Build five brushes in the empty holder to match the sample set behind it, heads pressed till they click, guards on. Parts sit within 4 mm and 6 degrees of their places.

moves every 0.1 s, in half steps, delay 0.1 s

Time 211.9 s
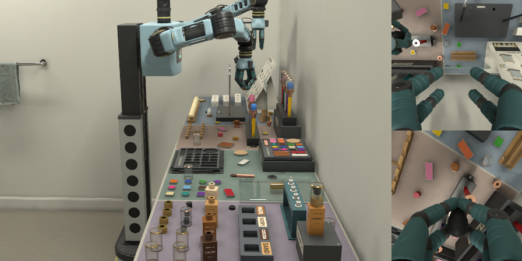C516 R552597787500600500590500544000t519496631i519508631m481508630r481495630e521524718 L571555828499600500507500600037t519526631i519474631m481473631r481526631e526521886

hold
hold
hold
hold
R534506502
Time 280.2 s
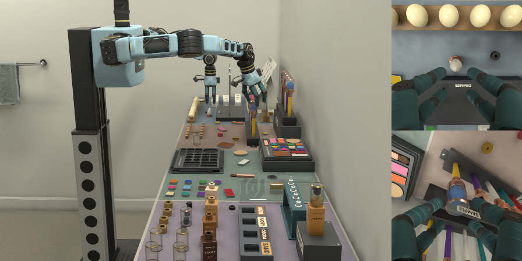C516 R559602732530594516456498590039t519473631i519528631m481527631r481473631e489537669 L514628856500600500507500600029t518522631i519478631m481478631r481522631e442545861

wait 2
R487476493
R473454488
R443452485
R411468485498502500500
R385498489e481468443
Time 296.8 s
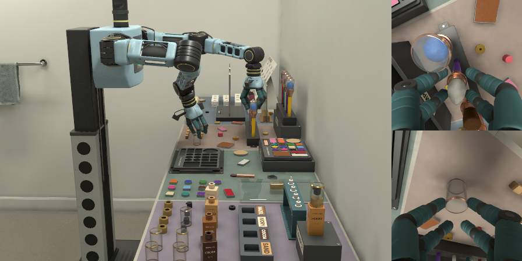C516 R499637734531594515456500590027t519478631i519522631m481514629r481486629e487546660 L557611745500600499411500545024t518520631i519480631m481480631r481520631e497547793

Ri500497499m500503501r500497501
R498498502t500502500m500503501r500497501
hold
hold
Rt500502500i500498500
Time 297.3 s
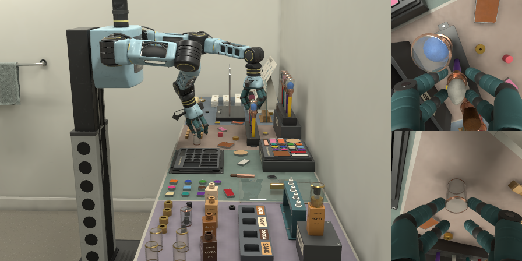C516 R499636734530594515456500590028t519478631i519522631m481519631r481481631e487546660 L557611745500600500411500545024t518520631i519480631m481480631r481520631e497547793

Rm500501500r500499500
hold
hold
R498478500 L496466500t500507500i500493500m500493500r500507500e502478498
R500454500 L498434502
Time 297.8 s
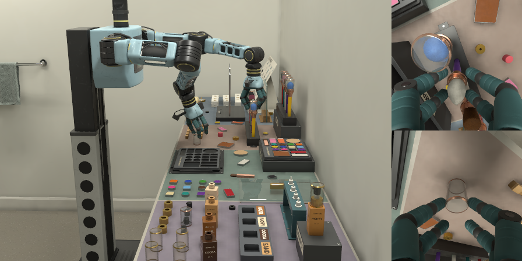C516 R499636734530594515456500590029t519478631i519523632m481520631r481480631e487546660 L556611745500600499411500545024t518520631i519480631m481480631r481520631e497547793

R516438505500498498500 L498414506502504500500
R537434509498494498500 L501414514506510500500
R559428516498492500500e498452500 L509426537510518499500
R576422519e498454506 L521438567512524499500
R586418520500494500500e499460508 L529452594514526501500
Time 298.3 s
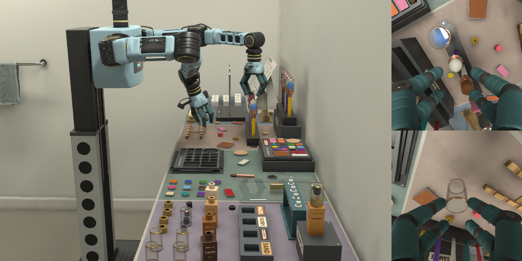C516 R506623736530594515454500589029t519478631i519523632m481520631r481480631e487539659 L558595749501600503414499551037t518527631i519473631m481473631r481527631e497539794

R588418522500494500500e499470510 L534466612514526501500
R590418522500494500500e499474516 L535480620514526499500
R592418521500494500500 L533492624514526497500
R592418521 L531502624514528495500
R592420521500496500500 L529512622514528493500
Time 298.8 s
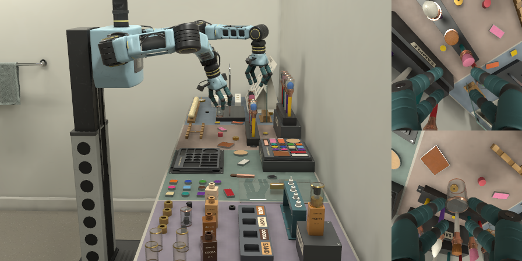C516 R526606741529594516450500587029t519478631i519523632m481520631r481480631e487531662 L566589773503599512426494567038t518527631i519473631m481473631r481527631e496536801

R594422521500494500500 L525526621513530491500
R592424519500492498500 L521540617511532489500e485510563
R579432516 L512556609509536485500e476514578
R563444513502494498500 L505568600507538481500e468526587
R537466507 L494584587505538480500e460536589
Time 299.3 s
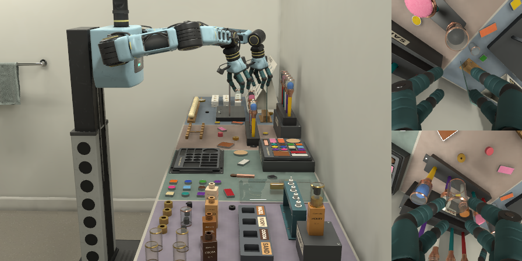C516 R545590745527595517446500584029t519478631i519523632m481520631r481480631e488530671 L572597799514597518443493582038t518527631i519473631m481473631r481527631e493538816

R516482503 L485592573501538480500e456538583
L478596558499536482500
L477594542497532486500
R498500496500500498500 L482584523497520490500
L489570509
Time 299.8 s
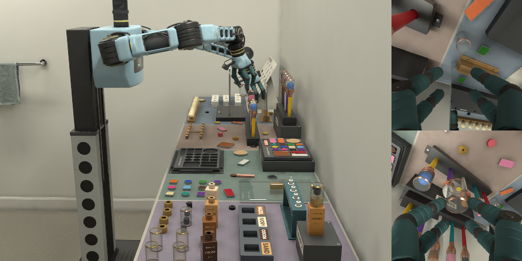C516 R549586746528594518445500583029t519478631i519523632m481520631r481480631e488530674 L569619813532594512467499595038t518527631i519473631m481473631r481527631e483547834

L496544500
L498520498
hold
R496498498
hold
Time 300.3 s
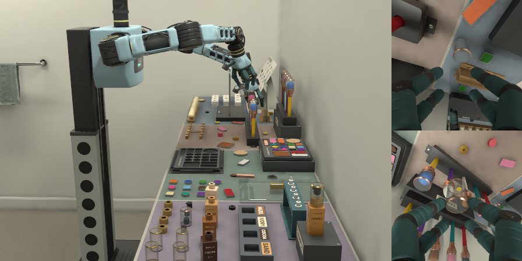C516 R549587746528594518445500583029t519478631i519523632m481520631r481480631e488530674 L569625814533594511468500595038t518527631i519473631m481473631r481527631e483549834

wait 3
R498498496 L498496496
hold
hold
R496498496 L498498496
hold
hold
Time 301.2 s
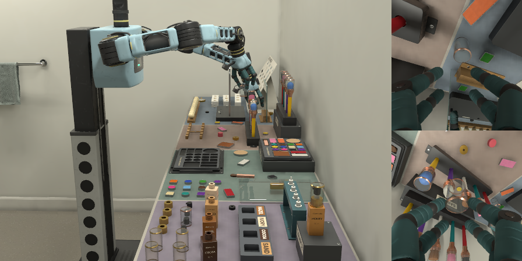C516 R549587746528594518445501583029t519478631i519523632m481520631r481480631e488530674 L569625813533594511468500595038t518527631i519473631m481473631r481527631e483549834

hold
R524500500
R548502503502500500500
R558506504
R552508502
R532516500502500498500
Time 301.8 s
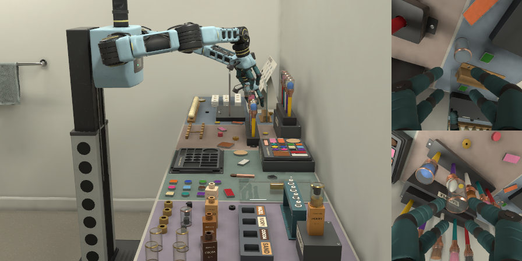C516 R555587746527594519445500583029t519478631i519523632m481520631r481480631e488533680 L569625813533594511468500595038t518527631i519473631m481473631r481527631e483549834

R512522499
R500532498
R498540496
R498544496e500518506
R498546498
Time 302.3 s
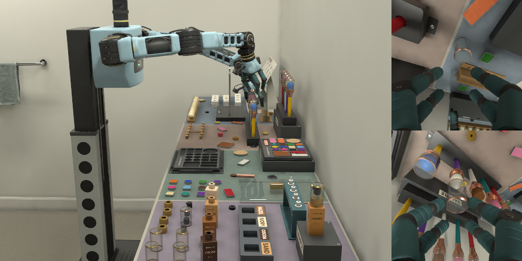C516 R560594747528594519445499583029t519478631i519523632m481520631r481480631e488538683 L569625813533594511468500595038t518527631i519473631m481473631r481527631e483549834

R496542498
R496538498t500501499i500498499
R496524496t500501500i500499500
Rt500499500i500501500m500501500r500499500
Rt500496500i500504500m500504500r500496500
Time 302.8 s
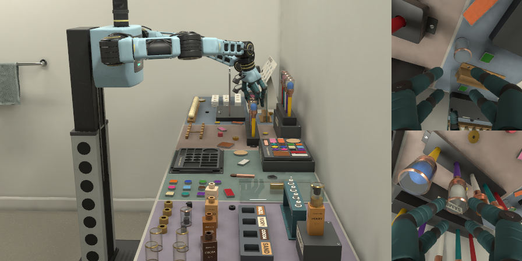C516 R560602747528594519445499583029t519478631i519523631m481520631r481480631e488541684 L569625813533594511468500595038t518527631i519473631m481473631r481527631e483549834

R496500498t500494500i500506500m500506500r500494500
Ri500505500
Rt500498500i500502500r500496500
Rm500502500
hold
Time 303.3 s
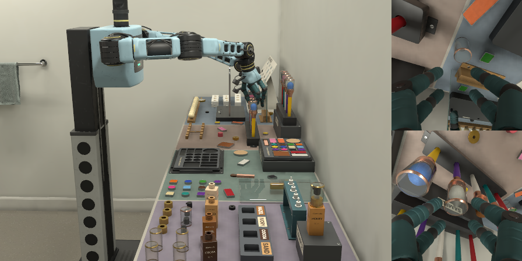C516 R560602747528594519445499583040t519472631i519528632m481526631r481475631e488541684 L569625813532594511468500595038t518527631i519473631m481473631r481527631e483549834

hold
Ri500499500
L496502500
L495522508
L491544515
L493558515
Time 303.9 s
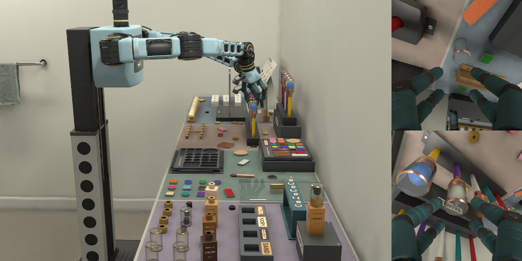C516 R560602747528594519445499583039t519473631i519527632m481526631r481474631e488541684 L569627814532594511468500595038t518527631i519473631m481473631r481527631e483550834

L495556508
L496538502
L496518498
hold
Lt500495500i500505500m500505500r500495500
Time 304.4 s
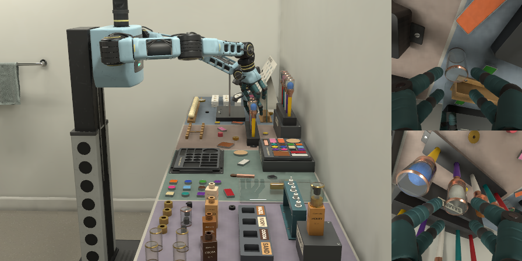C516 R560602747528594519445499583039t519473631i519527632m481526631r481474631e488541684 L568637816532594511468500595038t518527631i519473631m481473631r481527631e483554832

hold
hold
Lt500496499i500506499m500505499r500495499
Lt500492497i500513496m500511497r500489497
Lt500489496i500516494m500514495r500485495
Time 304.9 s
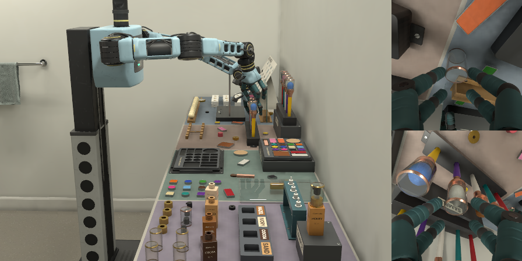C516 R560602747528594519445499583039t519473631i519527632m481526631r481474631e488541684 L568637816533594511468500595029t518522631i519478631m481479631r481521631e483554832

Lt500492498i500512496m500509497r500491497
Lt500494499i500510498m500502500r500498500
Lt500496499i500507498m500496502r500504502
Lt500496499i500506498m500494502r500506502
Lt500497500i500505499m500494502r500506502
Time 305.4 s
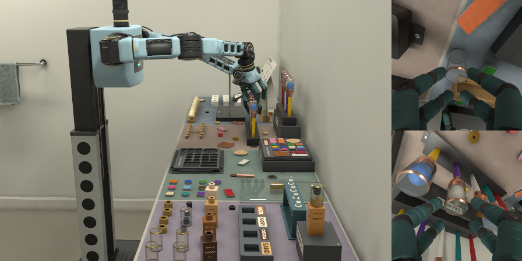C516 R560602747528594519445499583039t519473631i519527632m481526631r481474631e488541684 L568637816533594511468500595027t518521631i519478631m481486629r481514629e483554832

Li500504499m500495501r500505501
Lt500498500m500496501r500504501
R491484493500502500500 L496482498500502500500i500503500m500497501r500503501
R483456483500504500500 L494456498r500503501
R471436464502508498500 L486426497500506500500t500499499e486460525
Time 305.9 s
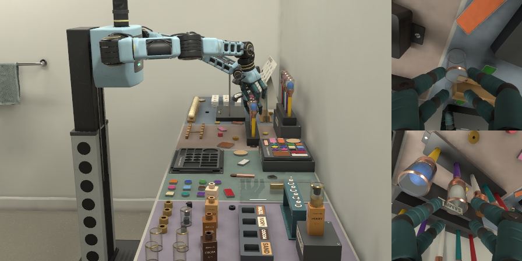C516 R559600746528594519446500584039t519473631i519527632m481526631r481474631e489539682 L568634816533594511469500595028t518522631i519477632m481481630r481519630e482553834

R461432435502514498500 L469402492498508500500i500503499m500499500
R455446407504516500500e490450390 L453388485496512500500m500499500
R454466385504518502500 L442380476496512500500
R455484375504516502500 L439380462498510500500t500497500i500504499m500501500r500499500
R456496369502514504500 L440384446498508502500t500496499i500506498m500503499r500497499
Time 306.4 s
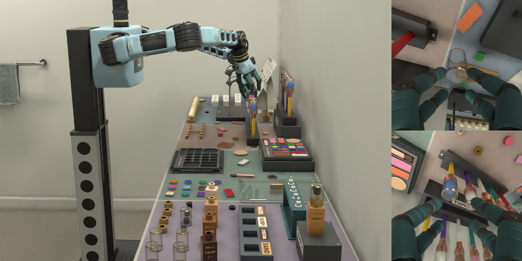C516 R552590730532593518454498589038t519473631i519527632m481526631r481474631e487530663 L560614813534594507475502597029t518522631i519478631m481480631r481521631e476545842

R458504367502512504500e456494387 L445394428t500495499i500508498m500504499r500495499
R458510367502512504500e448498391 L453404411500504504500i500507498r500497499
R458514367502512504500e440504396 L468418396t500497499i500505499m500501500r500499500
R458518367502512504500e435510402 L487434381502504502500i500504499m500499500r500502500
R460520367502510502500e429516409 L507452381t500498500m500498501
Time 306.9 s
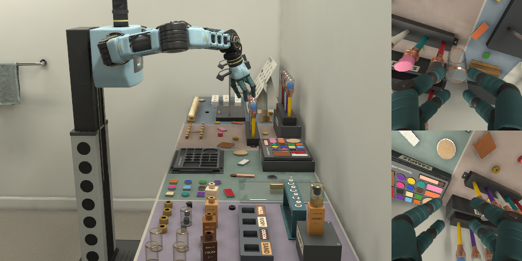C516 R543591700532593517464495593038t519473631i519527632m481526631r481474631e474529634 L551592793533594506479502598028t518522631i519478631m481483630r481517630e476537842

R460522367502510502500e424518415 L524468394502504500500i500503499m500497501r500503501
R460522369502510502500 L527482424502504500500
R459522371500510502500 L517490457
R457522373500512502500 L505496484500502498500
R457522373500512502500 L498498498m500499500r500501500
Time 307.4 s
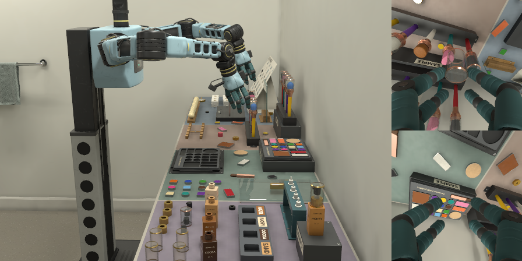C516 R536595674533593517470494595038t519473631i519527632m481526631r481474631e460533619 L555587778533594506481500598028t518522631i519478631m481480631r481520631e485534831

R457522375502512500500 Lt500498500
R459522373502512500500 Li500503500
R459524373502512500500
R459524373500512500500 Lt500498499
R457522375500512498500
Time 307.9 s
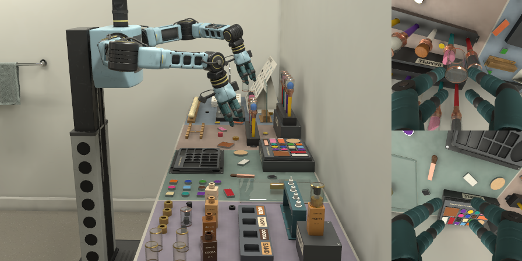C516 R527600646534593516479492597038t519473631i519527632m481526631r481474631e439539609 L555587778533594506481500598029t518522632i519477632m481479631r481521631e485534831

R457522375500512498500
R457522375500514498500 Li500503499
R455524375500514498500 Lt500499500
R455524375500514498500
R455522375498516498500
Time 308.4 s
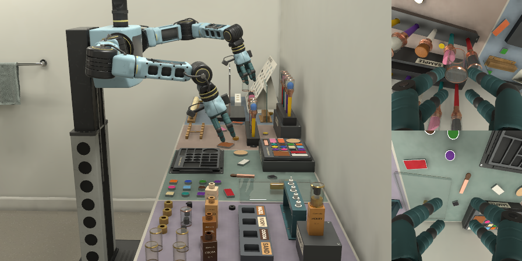C516 R517606616538592513489491599038t519473631i519527632m481526631r481474631e420544606 L555587778533594506481500598029t518522631i519478631m481479631r481521631e485534831

R455522377498516496500
R455522377498518496500e466512504
R453524377498518496500e472514502 Le504494496
R453524377496518496500
R453524379496520494500
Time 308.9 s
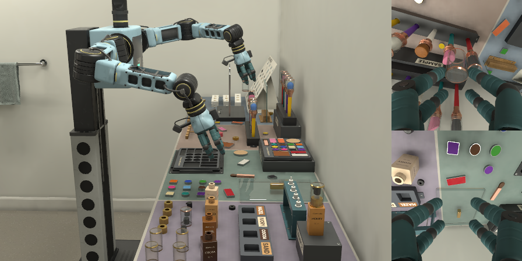C516 R509611591541591508500491600038t519473631i519527632m481526631r481474631e414546606 L555587778533594506481500598029t518522631i519478631m481479631r481521631e485535831

R451528379496522494500
R449528381494522494500
R449530381494524494500
R451530381491526493500
R451534383489528493500
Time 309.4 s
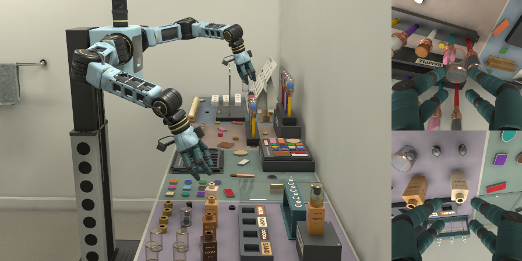C516 R498618564545589499515494599038t519473631i519527632m481526631r481474631e412547607 L555587778533594506481500598029t518522631i519478631m481479631r481521631e485534831

R454534391490526495500
R461532407490524495500
R471524432490520497500
R485514463
R493504486
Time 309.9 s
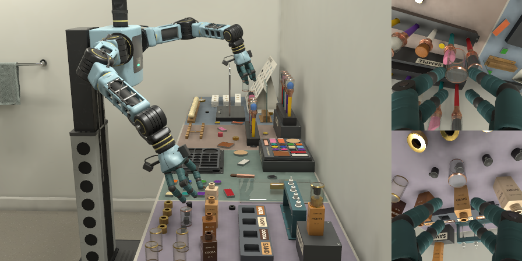C516 R490625543547587485532499595038t519473631i519527632m481526631r481474631e418546606 L555587778533594506481500598029t518522631i519478631m481479631r481521631e485534831

hold
hold
hold
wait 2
R501496508 L498500506
hold
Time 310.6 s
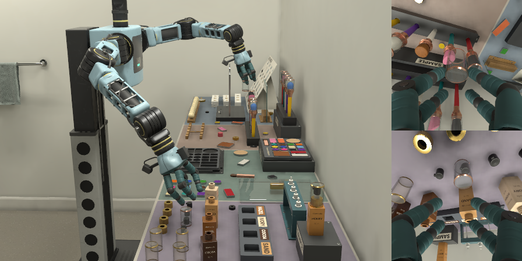C516 R490625542547587484533500594038t519473631i519527632m481526631r481474631e419547606 L555587778533594506481500598029t518522632i519478631m481479631r481521631e485534831

L498500506
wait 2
R498498504
hold
L502500500
L523504488502500500500
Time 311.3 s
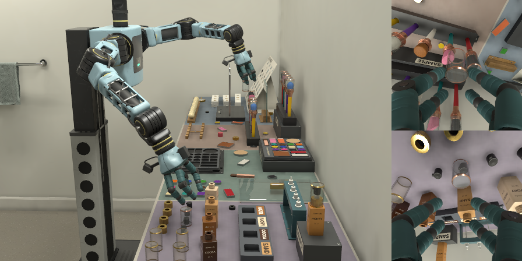C516 R490625543547587484533500594038t519473631i519527632m481526631r481474631e419547606 L555588778533594506481500598029t518522631i519478631m481479631r481521631e485534831

L544510477
L540518477502500500500
L523526488
L506532500
L498536504
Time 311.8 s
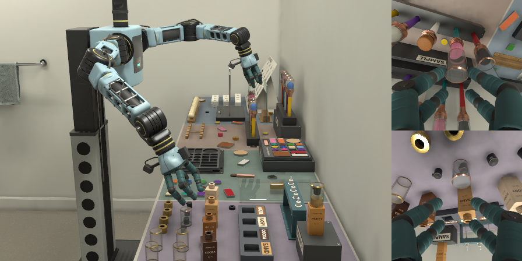C516 R490625543547587484533500594038t519473631i519527632m481526631r481474631e418547606 L562592775533594507481499598029t518522631i519478631m481479631r481521631e489536825

L496540504
L498542502
L498540500
L498536500i500502500
L498524502t500499500i500501500
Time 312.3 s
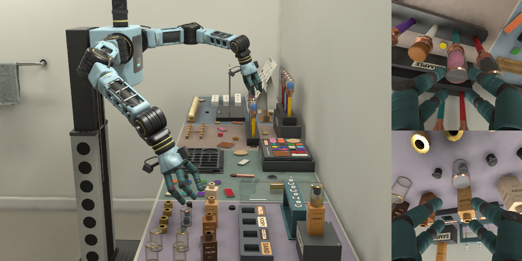C516 R490625543547587484533500594038t519473631i519527632m481526631r481474631e419547606 L562601775533594507481499598029t518522632i519478631m481479631r481521631e489540824

Lt500501500i500499500m500499500r500501500
Lt500504500i500497500m500496500r500504500
Lt500506500i500495500m500494500r500506500
Lm500495500r500505500
Lt500502500
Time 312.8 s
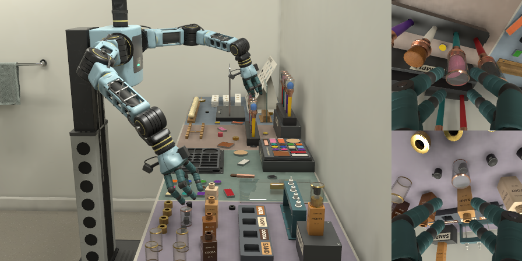C516 R490625543547587484533500594038t519473631i519527632m481526631r481474631e418547606 L562602775533594507481499598036t518527632i519474632m481476631r481525631e489540824

hold
Lm500499500
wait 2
R495496510 L490480501e498482500
R495496518e484498501 L478462504e493476511
R493496517 L457452517
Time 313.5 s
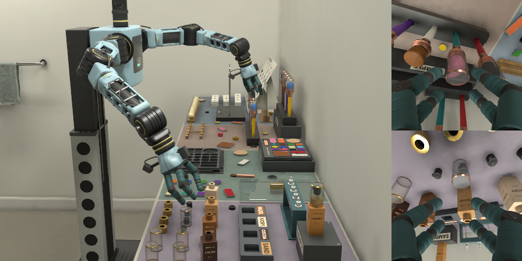C516 R490625543547587484533500594038t519473631i519527632m481526631r481474631e418547606 L562602775533594507481499598039t518528632i519472632m481473631r481527631e489540824

R495494512500500498500 L436458535i500501499
L420476560
R498496504 L411494579
L412516593
L419534598
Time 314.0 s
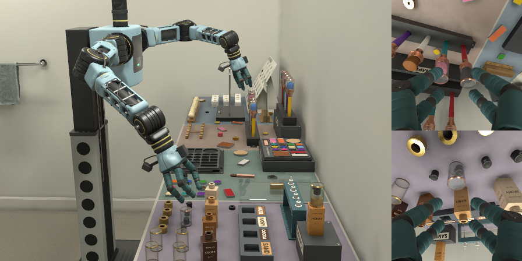C516 R490625545548586484533500594038t519473631i519527632m481526631r481474631e415546606 L547595785534594507481500598038t518528632i519473631m481473631r481527631e477537841

L430542589
L443540574
L463526547
hold
hold
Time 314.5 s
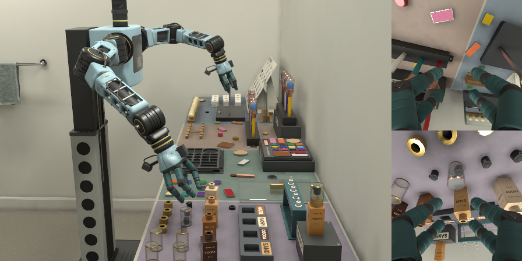C516 R490624545548586484533500594038t519473631i519527632m481526631r481474631e416546606 L535602800534594507482500598038t518528632i519474631m481473631r481527631e464540851

hold
hold
hold
hold
hold
L498500502
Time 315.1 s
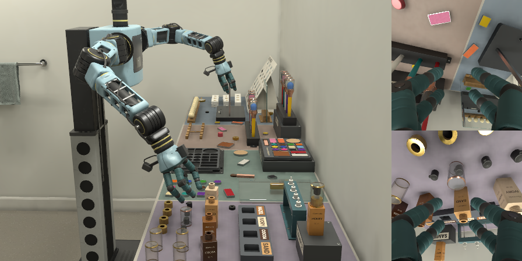C516 R490625545548586484533500594038t519473631i519527632m481526631r481474631e416546606 L535602800533594507481499598038t518528632i519473631m481473631r481527631e464541851

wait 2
R498522502
R498546500500500502500
R498560500
R498554500
R498536500
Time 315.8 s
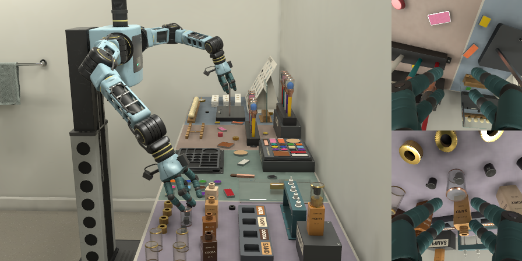C516 R490633545547587484533500595038t519473631i519527632m481526631r481474631e423547606 L535602800533594507481499598038t518528632i519474631m481473631r481527631e464541851

hold
hold
Rt500505499i500494499m500496500r500504500
R498498502t500505499
Rt500505500i500495500
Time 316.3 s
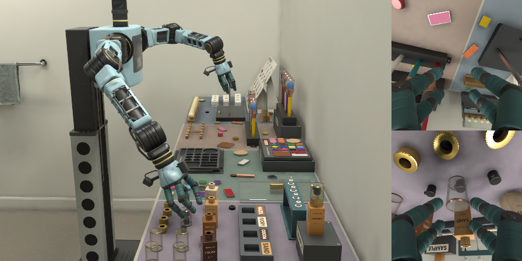C516 R490636545547587484533500594034t519475631i519525631m481525631r481475631e425547606 L535602800533594507481499598038t518528632i519473631m481473631r481527631e464541851

Rt500502500i500496499m500497500r500503500
Rt500505499i500490498m500491498r500509498
Rt500510497i500483494m500484495r500516495
Rt500511496i500482493m500484494r500516494
Rt500511497i500483494m500489496r500511496
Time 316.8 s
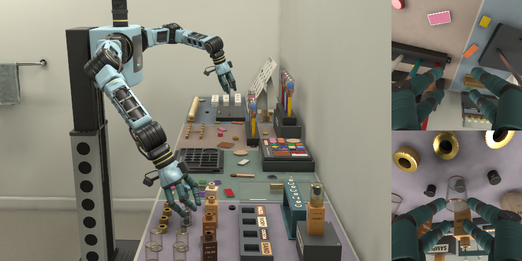C516 R490636545547587484533500594026t519479630i519521631m481511627r481489627e425548606 L535602800533594507481499598038t518528632i519473631m481473631r481527631e464541851

Rt500508498i500487496m500499500r500501500
Rt500506499i500490498m500505503r500495503
Rt500504499i500493498m500508503r500492503
Rt500503500i500494499m500508503r500492503
Ri500495499m500507502r500493502
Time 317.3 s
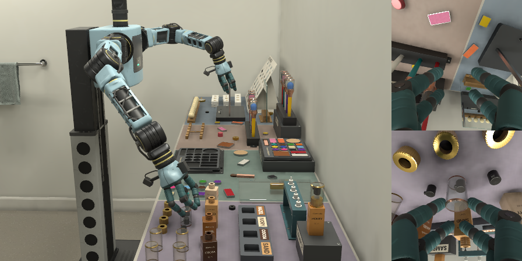C516 R490636545547587484533500594027t519479631i519522631m481512628r481488628e425548606 L535602800533594507481499598038t518528632i519473631m481473631r481527631e464541851

R498482504t500502500i500496500m500505502r500495502
R501450508i500496499m500504501r500496501
R501430520500496500500
R505430536500492500500t500502499i500497499m500502500r500498500
R509446564500486500500
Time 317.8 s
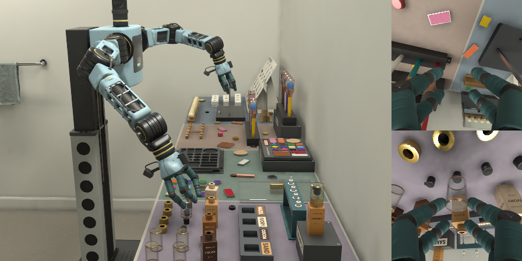C516 R490628547547587485532500595028t519478631i519522631m481519630r481481630e419547606 L535602800533594507481499598038t518528632i519473631m481473631r481527631e464541851

R515458595500482500500m500501500r500499500
R521464619502482502500i500496499
R524466631502484502500t500504499i500493498m500497499r500503499
R524468637502486502500t500505499i500491498m500495499r500505499
R526470638502486502500
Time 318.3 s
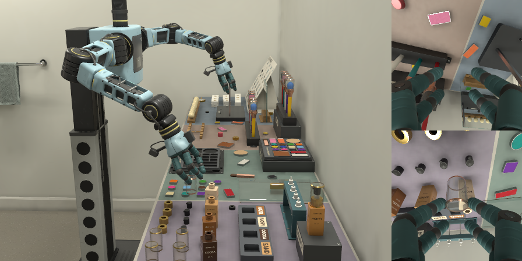C516 R494620569547588490521500598028t519478631i519522631m481519630r481481630e405546608 L535602800533594507481499598038t518528632i519473631m481473631r481527631e464541851

R526472640502486502500
R528476638504486504500t500504499i500493498m500499500r500501500
R528476638504486502500t500503500i500495499m500502501r500498501
R530476638502488502500t500502500i500496499m500503501r500497501
R528476640502488502500m500504501r500496501
